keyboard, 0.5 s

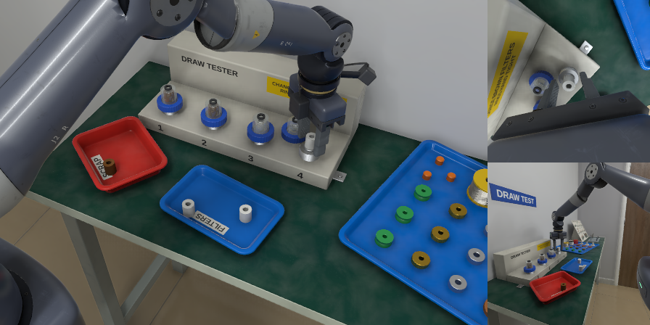R 126 652 702, 1 100 1, 45 0 -89, 44. Base. Camera 722, 0 71 70, 100 0 0

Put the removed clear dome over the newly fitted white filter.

> r14
